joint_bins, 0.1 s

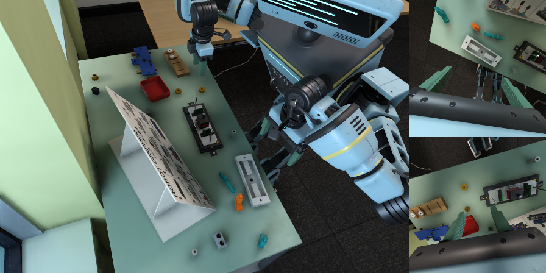R joints 133 55 -79 132 -72 100 92, 375 -221 183, 0 0 -100, 23 97 1, 55. L joints 132 50 -70 126 112 -107 81, 380 205 227, 0 0 -100, 0 -100 0, 110. Torso joints 330. Base. Camera 844 434 874, -37 -45 -81, -84 54 9

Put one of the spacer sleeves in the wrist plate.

128 127 128 128 128 128 129 128 128 129 128 128 128 128 128 255 128 127 120 122
